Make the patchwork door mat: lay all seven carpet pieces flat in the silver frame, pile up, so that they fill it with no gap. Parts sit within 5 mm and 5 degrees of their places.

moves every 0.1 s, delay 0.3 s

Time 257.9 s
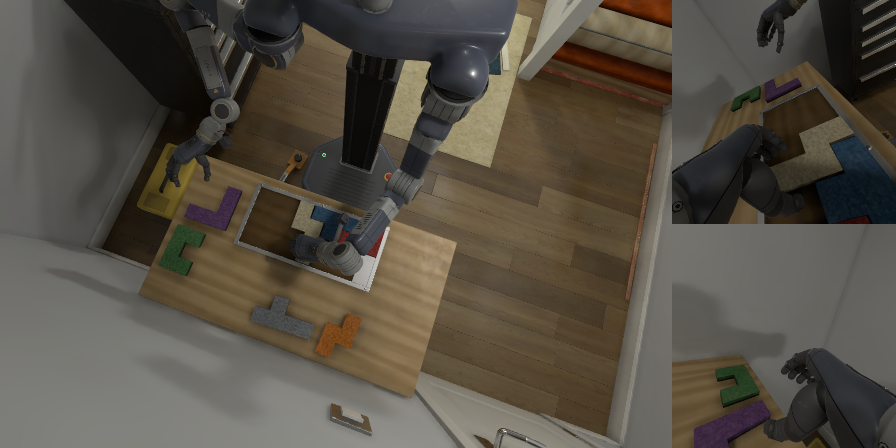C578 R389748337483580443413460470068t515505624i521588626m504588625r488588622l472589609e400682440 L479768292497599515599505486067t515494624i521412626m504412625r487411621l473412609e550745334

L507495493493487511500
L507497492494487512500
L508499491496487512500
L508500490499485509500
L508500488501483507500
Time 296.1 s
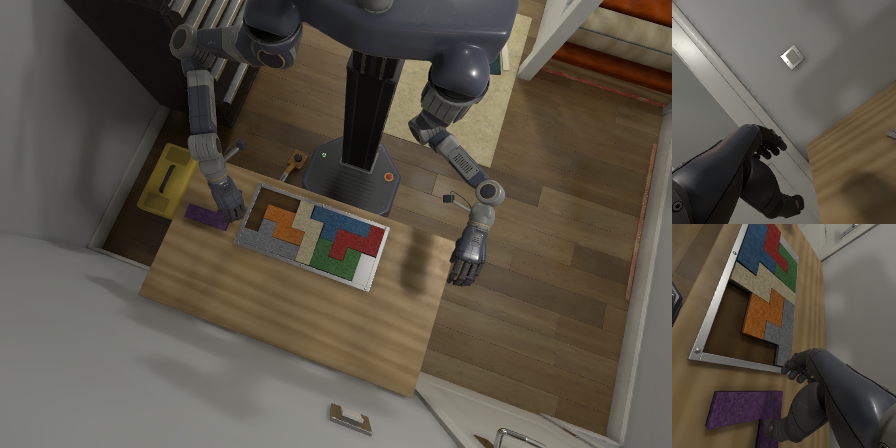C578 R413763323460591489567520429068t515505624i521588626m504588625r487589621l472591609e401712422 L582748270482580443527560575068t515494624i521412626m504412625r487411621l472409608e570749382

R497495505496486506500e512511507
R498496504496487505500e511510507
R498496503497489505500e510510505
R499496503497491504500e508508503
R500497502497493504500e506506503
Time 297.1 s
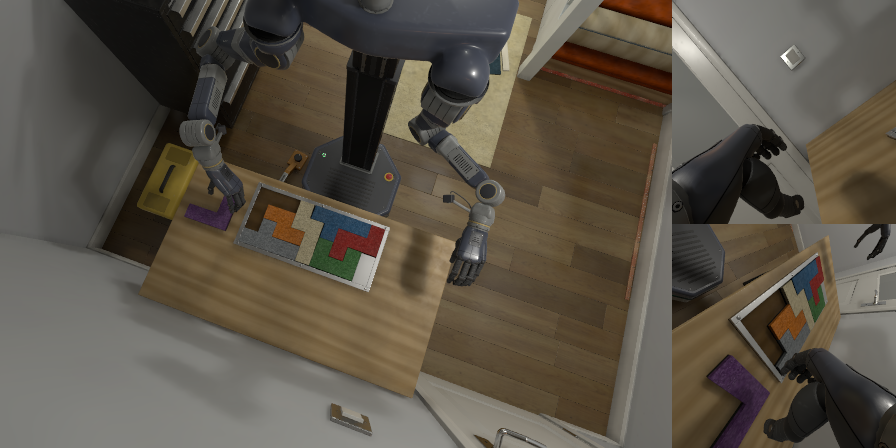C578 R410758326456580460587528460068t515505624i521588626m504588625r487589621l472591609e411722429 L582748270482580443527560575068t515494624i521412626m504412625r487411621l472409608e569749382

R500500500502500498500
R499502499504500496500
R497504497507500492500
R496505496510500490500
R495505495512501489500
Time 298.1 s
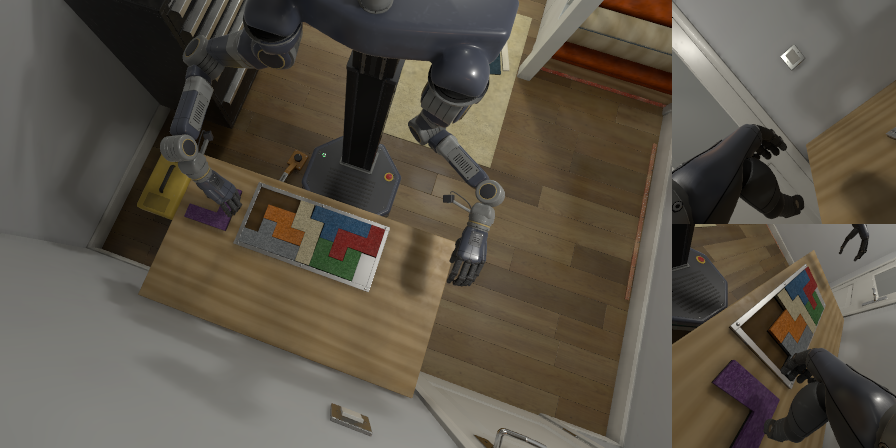C578 R408763324474594479592518465068t515505624i521588626m504588625r487589621l472591609e402717414 L582748270482580443527560575068t515494624i521412626m504412625r487411621l472409608e570749382

R495509495512500489500
R496511495511500489500
R496514496509501491500
R497516497507500493500
R499515499504500496500e500499485
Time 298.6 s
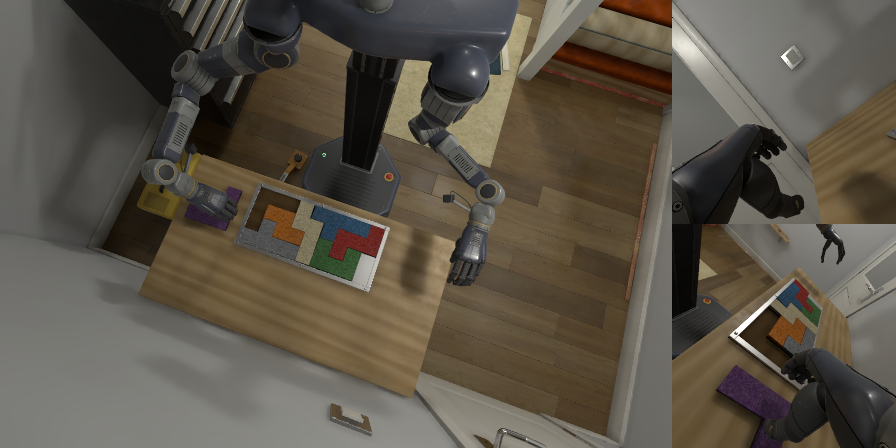C578 R406767322495600501594505467068t515505624i521588626m504588625r487589621l472591609e398714399 L582748270482580443527560575068t515494624i521412626m504412625r487411621l472409608e570749382

R500511500
R500506501
hold
R501500501500500500500
hold
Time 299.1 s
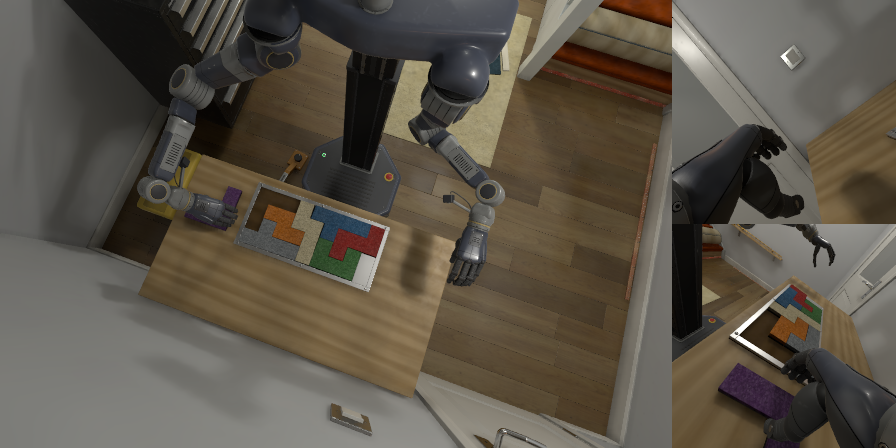C578 R405775321504599510594500467068t515505624i521588626m504588625r487589621l472591609e398715392 L582748270482580443527560575068t515494624i521412626m504412625r487411621l472409608e570749382

hold
R500506500t500504500i500497500m500496500r500495500l500496500
R500512500500500501500t500506500m500495500r500494500l500494500
R500514501i500497500m500495500r500494500l500495500
R501512501t500505500i500496500m500495500r500495500l500494500
R501507501t500504500m500495500r500495500l500494500
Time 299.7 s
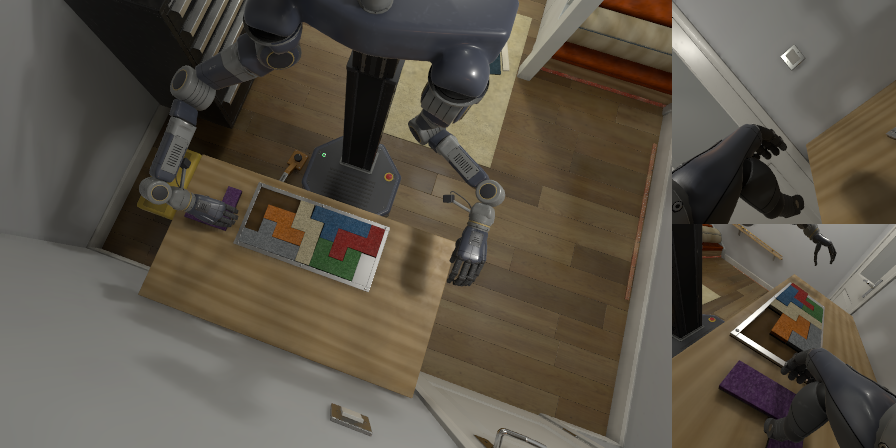C578 R405778321504599510594500467062t515508624i521586626m504585625r487585621l472586609e399716392 L582748270482580443527560575068t515494624i521412626m504412625r487411621l472409608e570749382

Rt500504500i500496500m500495500r500495500l500494500
Rt500504500i500496500m500495500r500495500l500494500
Rt500504500i500495500m500495500r500495500l500494500
Rt500499500i500495500m500498500r500495500l500494500
Ri500494500m501500500r500501500l500494500
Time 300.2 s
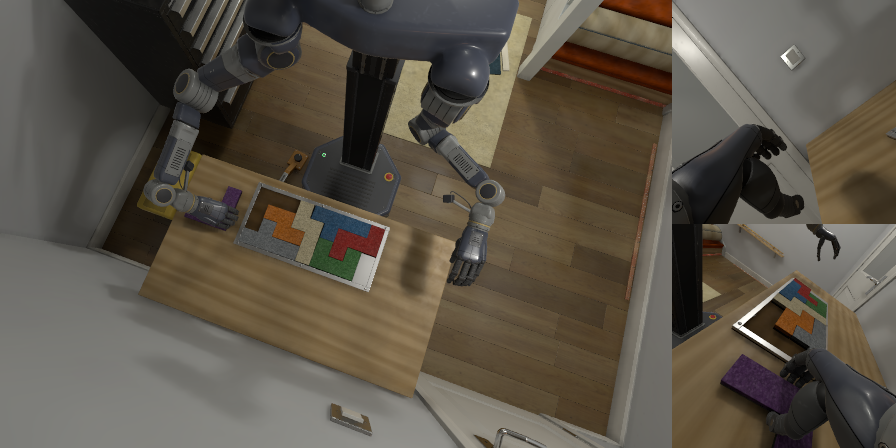C578 R405782321503599510594500467049t515515624i521580626m504577625r487577621l472577609e400717391 L582748270482580443527560575068t515494624i521412626m504412625r487411621l472409608e570749382

Ri500494500l500495500
Ri500497500m500501500l500495500
Rt501517498i499492498m500495499r500498500l500502500
Rt502533493i499485496m500491498r500496500
Rt504543487i499478494m500488497r501495499
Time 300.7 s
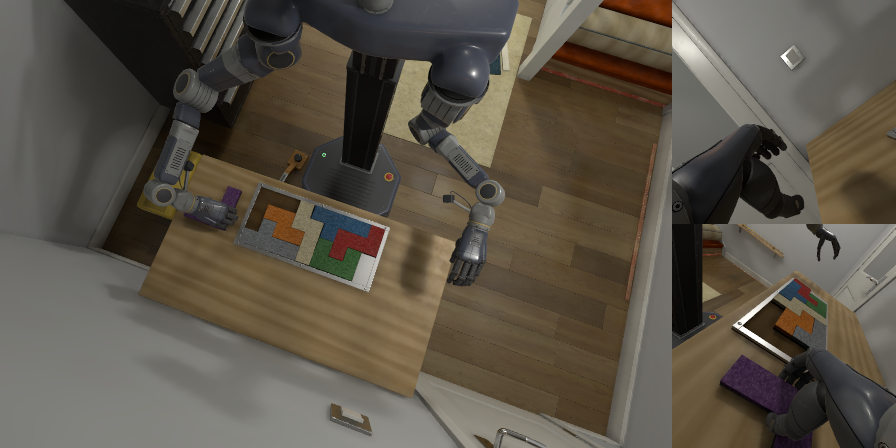C578 R405781321503599510594500467048t515512624i521574626m504576626r487577621l472568609e400717391 L582748270482580443527560575068t515494624i521412626m504412625r487411621l472409608e570749382

Rt504540487r501495499l501500500
R501498501t504541486i500475493m500486496l501498500
R501493501t503541486
R501485500500501500500l500498500
R502472501500505500500
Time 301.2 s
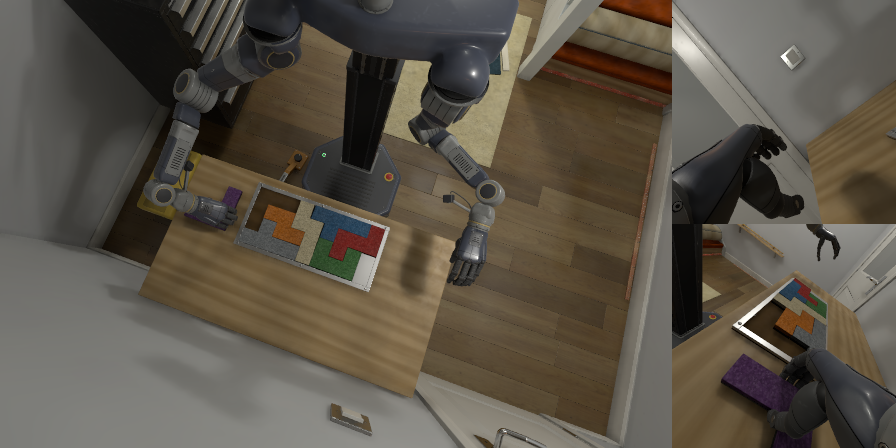C578 R405781321503599510594500467042t516517624i521575626m504575625r488575621l473570609e400717391 L582748270482580443527560575068t515494624i521412626m504412625r487411621l472409608e570749382

R503464501499509500500e494491516
R504473502499514500500
R506489502500517500500
R507498502500518500500
R506499502500519500500
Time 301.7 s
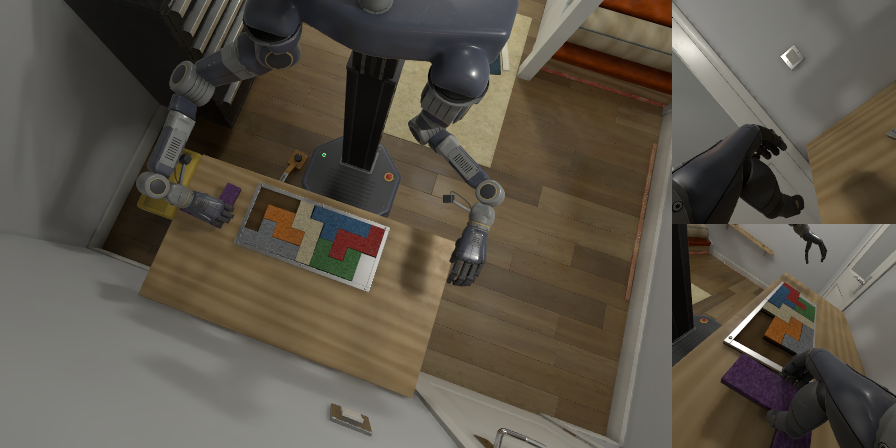C578 R405769321505600509589500455042t516517625i522574626m504574625r488575621l473569609e398714398 L582748270482580443527560575068t515494624i521412626m504412625r487411621l472409608e570749383

R506499502500519500500e507508520
R507499502500519500500e507507519
R507499502500519500500
R507499502500518500500
R506499502500518501500
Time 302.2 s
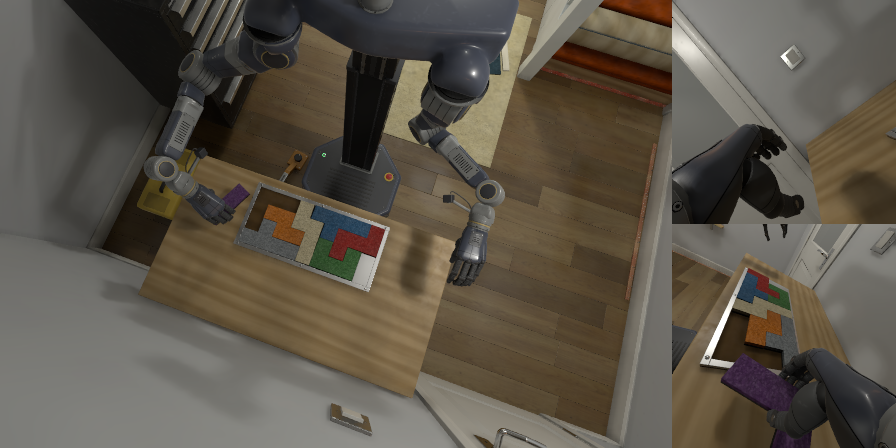C578 R409769321508599507568500427042t516517625i522574626m504574625r488575621l473569609e402720409 L582748270482580443527560575068t515494624i521412626m504412625r487411621l472409608e570749382

R506499502500519501500
R507499502500519500500
R507499502500519500500e512507514
R507499503500518500500e512507513
R506499503500518500500e513508512
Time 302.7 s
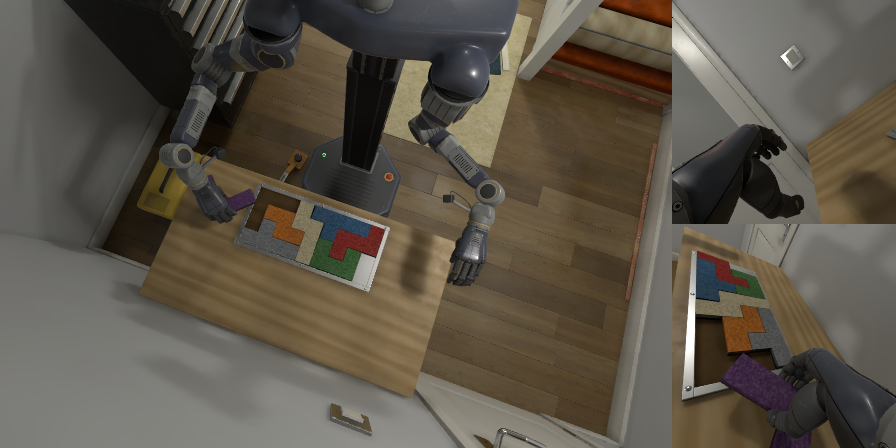C578 R412769322509599504538500408042t516517625i522574626m504574625r488575621l473569609e409725418 L582748270482580443527560575068t515494624i521412626m504412625r487411621l472409608e570749382

R506499502500519500500
R507499502500519500500
R507499502500519500500
R507499502500519500500
R507499502500519500500t501541486r500495499l500498500
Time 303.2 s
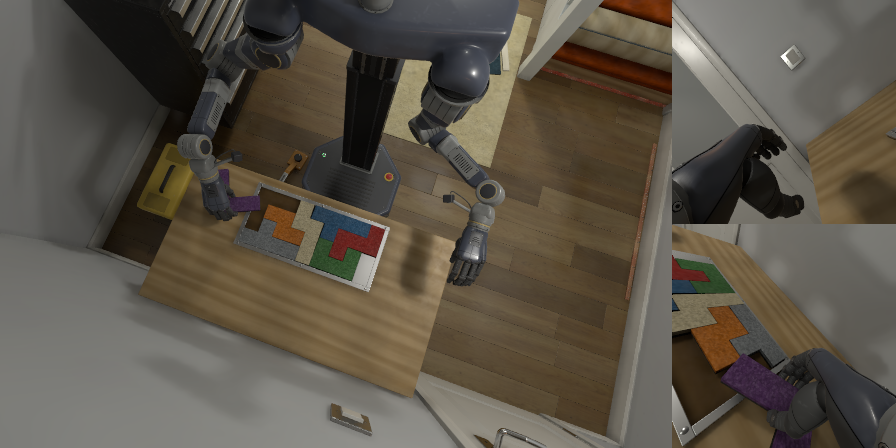C578 R415769323510599500504500400042t516517625i522574626m504574625r488575621l473569609e417730424 L582748270482580443527560575068t515494624i521412626m504412625r487411621l472409608e570749382

R507499502501518500500
R506499502501518501500
R506499502500519501500e514509499
R507499503500519500500m501487496l501500500e503501501
R507499503500519500500e495497500
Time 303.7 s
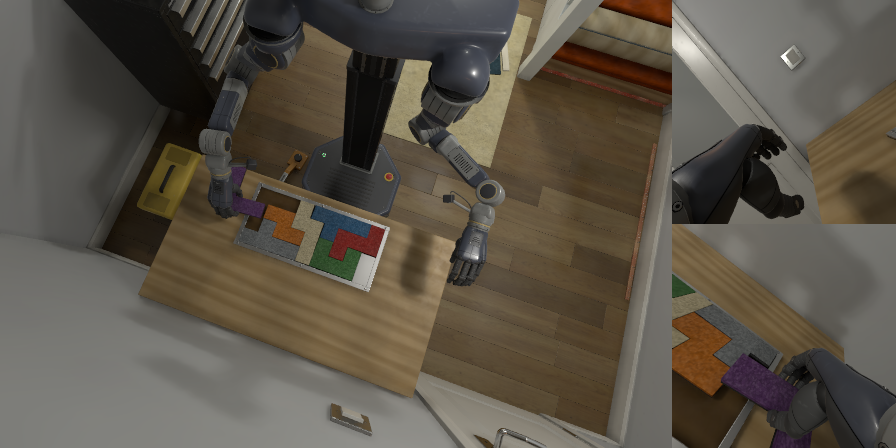C578 R418769323510600497469500405042t516517625i522574626m504574625r488574621l472568609e428738425 L582748270482580443527560575068t515494624i521412626m504412625r487411621l472409608e570749382

R506499502500519500500e493497497
R506499502500519500500l500498500e494499494
R507499502500519500500e503506490
R507499502500519500500e513512487
R507499502500519500500
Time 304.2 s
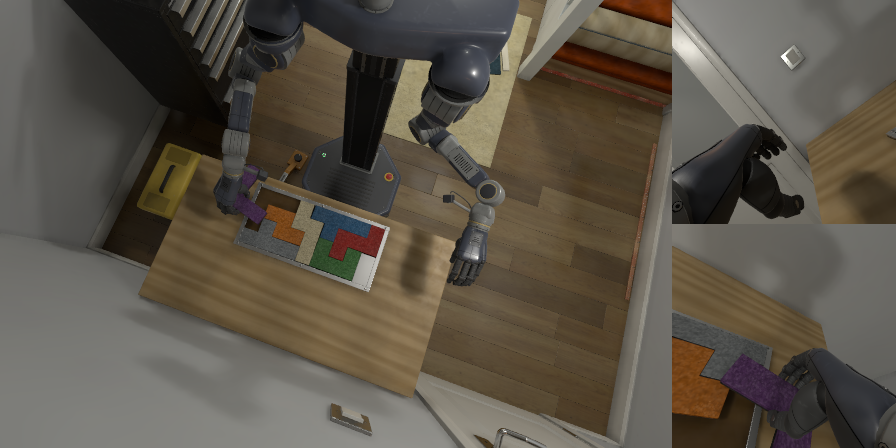C578 R421769324508600494437500422042t516517625i522574626m505574625r488574621l473569609e427738424 L582748270482580443527560575068t515494624i521412626m504412625r487411621l472409608e570749382

R507499502500518500500
R507500503501518500500
R507500503501519500500
R507499502500519500500
R506499502500519500500
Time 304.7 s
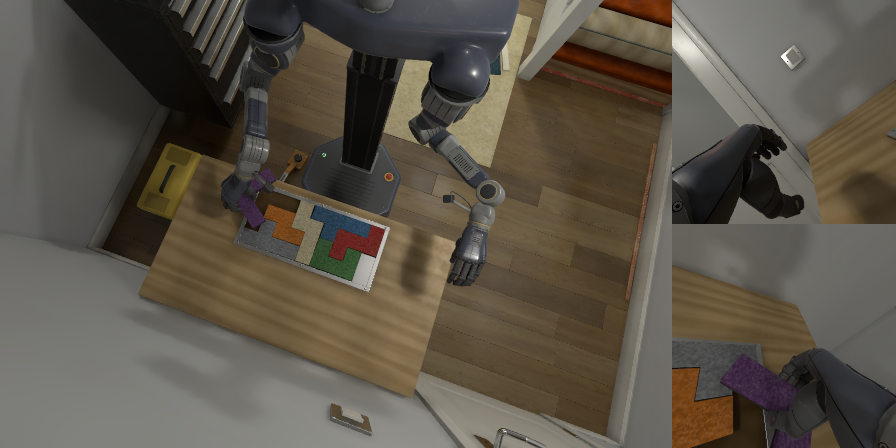C578 R425768325505600491414500449042t516517625i522574626m505574625r488574621l473568609e436744417 L582748270482580443527560575068t515494624i521412626m504412625r487411621l472409608e570749382

R506499502500518500500
R507499502500518500500e548511480
R507500502500519500500e571508477
R507502503501519500500
R507504503500519500500
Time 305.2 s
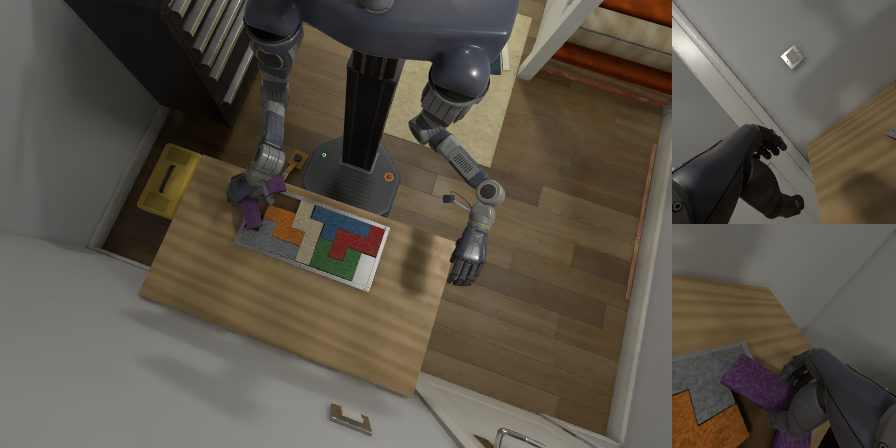C578 R428768325501599490402500482042t516517625i522574626m505574625r488574621l473568609e454751407 L582748270482580443527560575068t515494624i521412626m504412625r487411621l472409608e570749382

R506507502500519500500e546491480
R505510502500518500500e537491482
R505510502500517500500 L499499501
R504506502500513501500
R502502501500508500500e514494491
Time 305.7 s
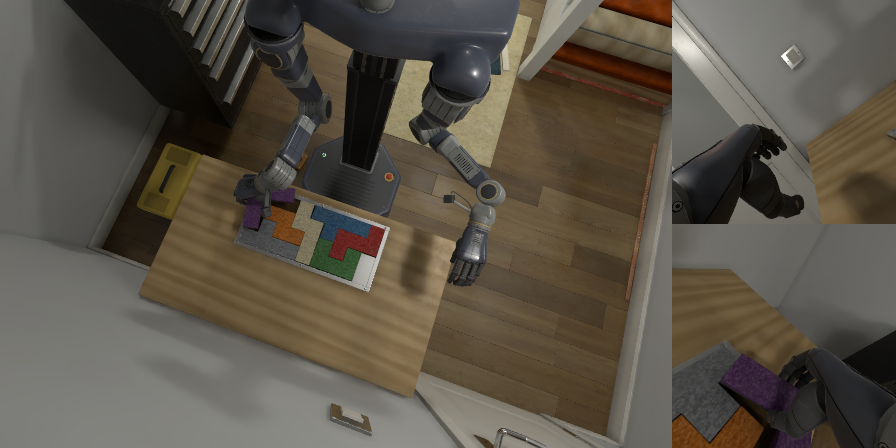C578 R432772326499600490402500517042t516517625i522574626m505574625r488574621l473568609e485748395 L582749270482580443527560575068t515494624i521412626m504412625r487411621l472409608e570749382

R501500501e513494493
R500499501500501500500t501541485i498475493l501499500e510495496
Re505498498
hold
hold
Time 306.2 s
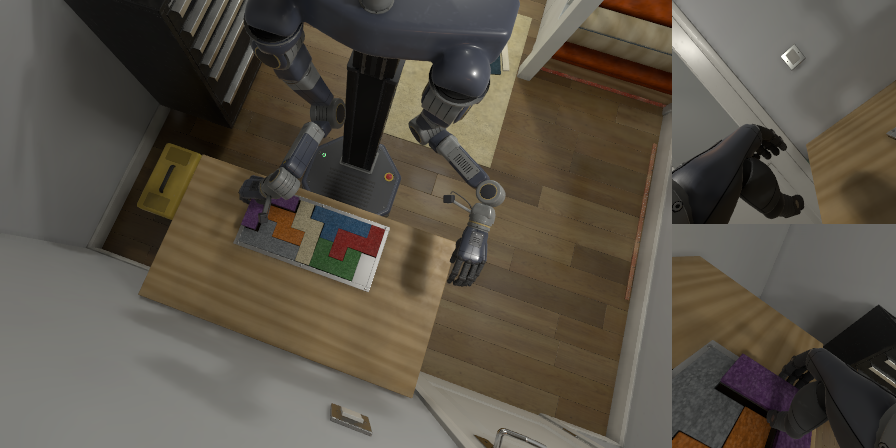C578 R433774326497600491405500531042t516517625i521574626m505574625r488574621l473568609e492745391 L582748270482580443527560575068t515494624i521412626m504412625r487411621l472409608e570749382

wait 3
R500500502
hold
hold
R499499501
hold
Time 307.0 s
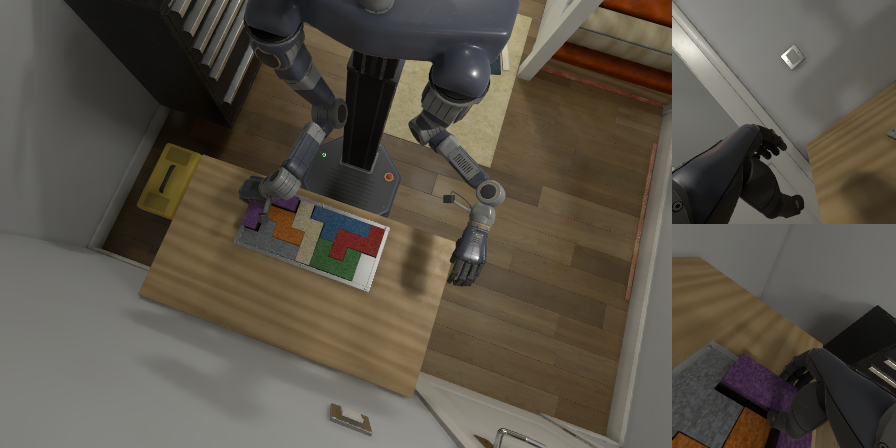C578 R433774326496600491405499531042t515517624i520574626m504574625r487574621l474568609e493745391 L582748270482580443527560575068t515494624i521412626m504412625r487411621l472409608e570749382

Ri500475493l499499499
R500502501500500499500
R500504501500499499500
R500504501499499499500
R500503502
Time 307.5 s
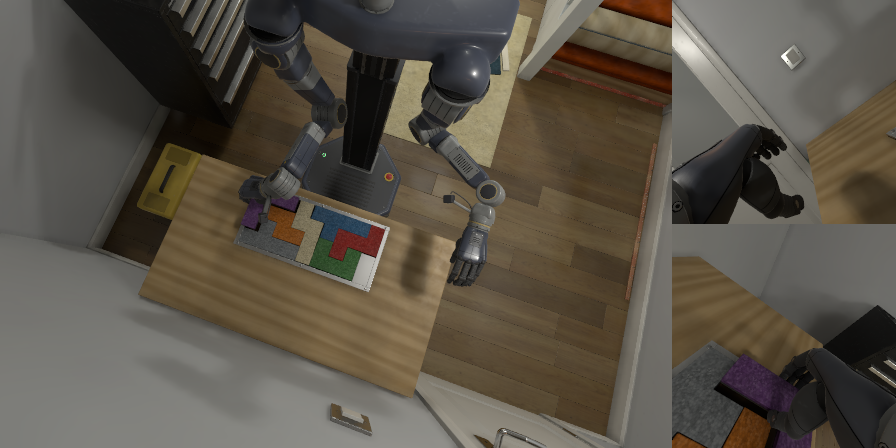C578 R433774326497600491405500531042t515517624i521574626m504574625r487574621l473569609e493745391 L582748270482580443527560575068t515494624i521412626m504412625r487411621l472409608e570749382

R500503502
R500504501
R501503500
R503501498500501500500
R503500498
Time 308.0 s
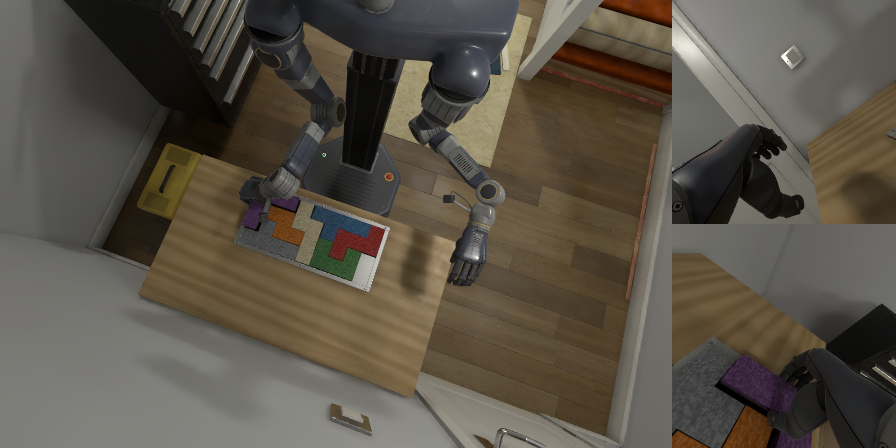C578 R433777326498599490405501530042t515517624i521574626m504574625r487574621l473569609e492746393 L582748270482580443527560575068t515494624i521412626m504412625r487411621l472409608e570749382

hold
hold
Rt501540487i500476494m500488497r500496500
Rt500520496i500488498m500494499r500498500l500499500
R501499501500501500500t500499500i499500500m501500500r500500499l500501500
Rt501498500i499502500m500501500r500501499l500503500
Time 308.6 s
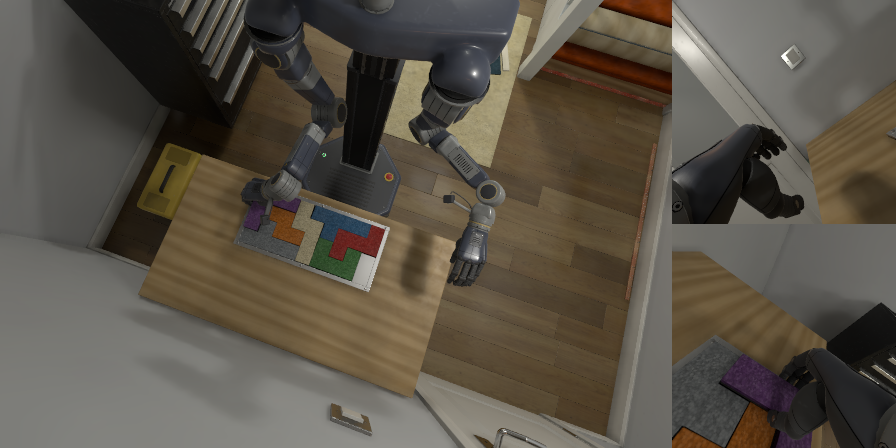C578 R434777325497599490405500531042t515517624i521574626m504574625r487574621l473569609e492745392 L582748270482580443527560575068t515494624i521412626m504412625r487411621l472409608e570749382

Rt500498500i500503500m500503500r500503500l500504500
Rt500498500i500504500m500504500r500504500l500504500
Rt500493500i500508500m500508500r500508500l500513500
Rt500495500i500506500m500506500r500506500l500511501
Rt500498500
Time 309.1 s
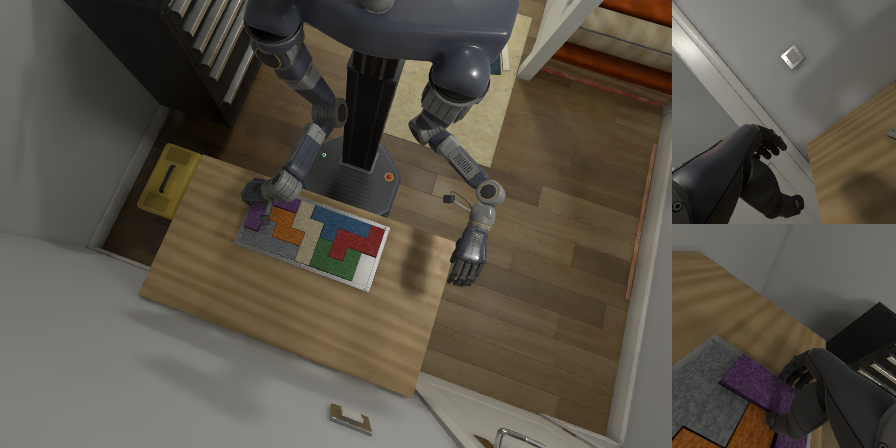C578 R434777325497600490405500532048t515514624i521577626m504577626r487577621l473571609e493745392 L582748270482580443527560575068t515494624i521412626m504412625r487411621l472409608e570749382

Rl499504500
Rt500501500
R500498501t500501500
R498492502500499500500l500501500
R495485503
R486475505497497501500
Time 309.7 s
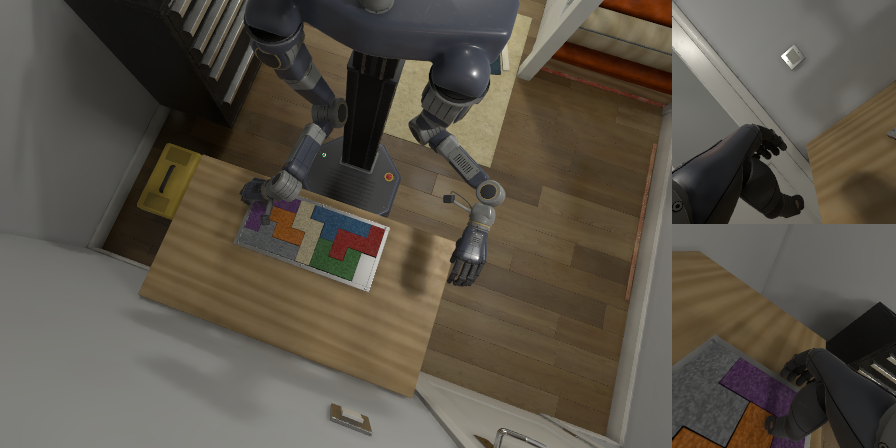C578 R434777325497600490405500532059t515509624i521583626m504584626r487584621l472585609e493745391 L582748270482580443527560575068t515494624i521412626m504412625r487411621l472409608e570749382

R477468508493495503500
R474468510490494505500e481509516
R475471510488494506500e475511524
R477475509486494507500e479508527
R479478508486495507500e495502523
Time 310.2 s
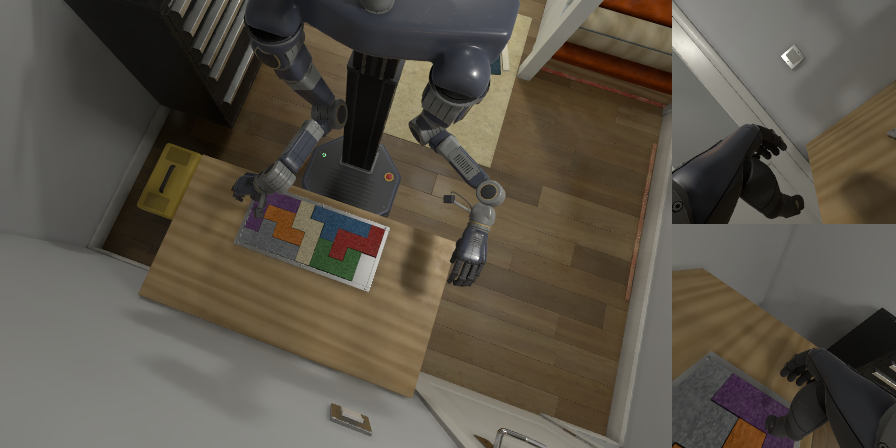C578 R427765327495599484404500526059t515510624i521583626m504584626r487584621l473586609e489747393 L582749270482580443527560575068t515494624i521412626m504412625r487411621l472409608e570749382

R480481508486495507500e514496517
R480484509487495508500
R477487510488496508500
R475490510489496508500
R478494509493496507500
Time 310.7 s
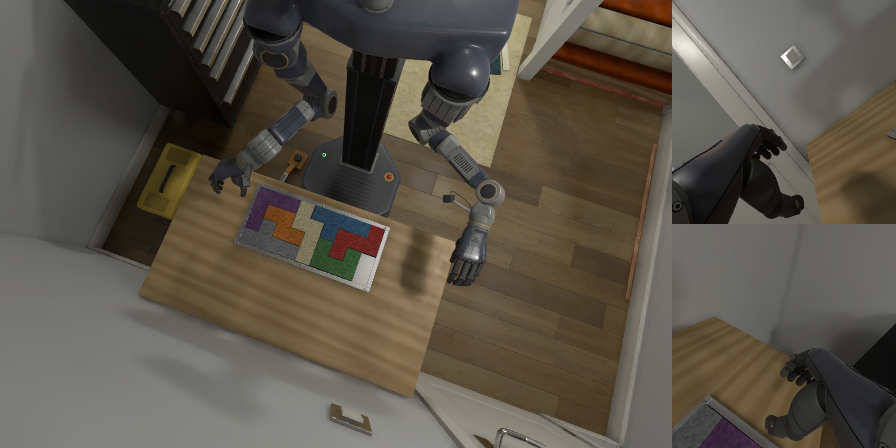C578 R414753330487590458402493516059t515510624i521583626m504584626r487584621l473586609e490747404 L582749270482580443527560575068t515494624i521412626m504412625r487411621l472409608e569749382

R484497507497497505500
R490498504
R496499502499500501500
R499500502
hold
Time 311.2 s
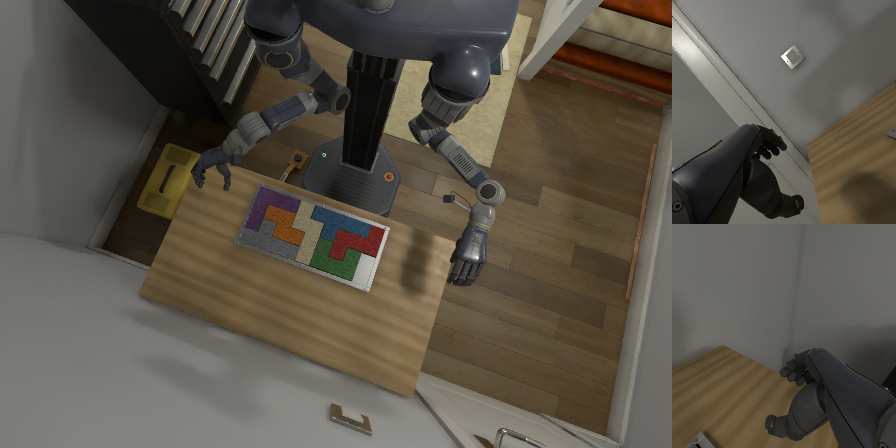C578 R404748333480582446402483511059t515510624i521583626m504584626r487584621l473586609e494745405 L582748270482580443527560575068t515494624i521412626m504412625r487411621l472409608e569749382

hold
hold
hold
hold
hold
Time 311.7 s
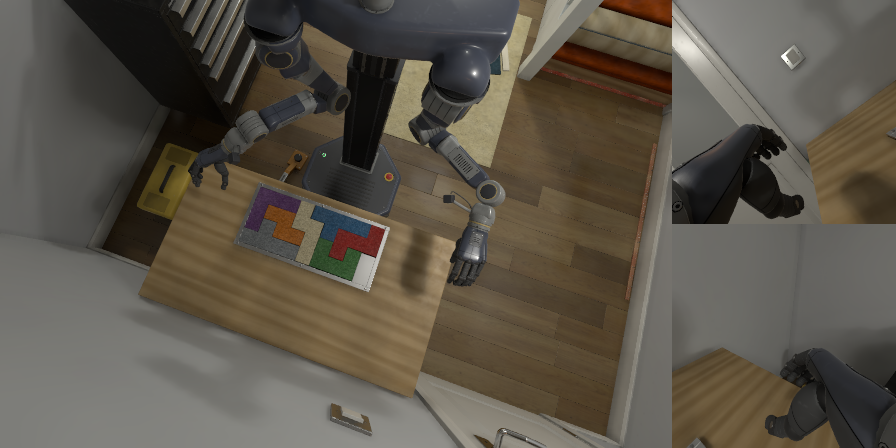C578 R403748333480581445402483511059t515510624i521583626m504584626r487584621l473586609e494745405 L582748270482580443527560575068t515494624i521412626m504412625r487411621l472409608e569749382

hold
hold
hold
hold
hold
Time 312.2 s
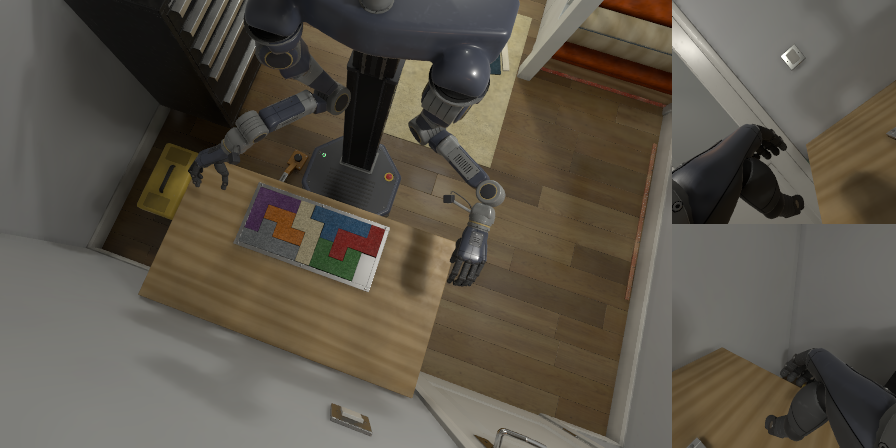C578 R403748333480581445402483511059t515510624i521583626m504584626r487584621l473586609e494745405 L582748270482580443527560575068t515494624i521412626m504412625r487411621l472409608e569749382

done
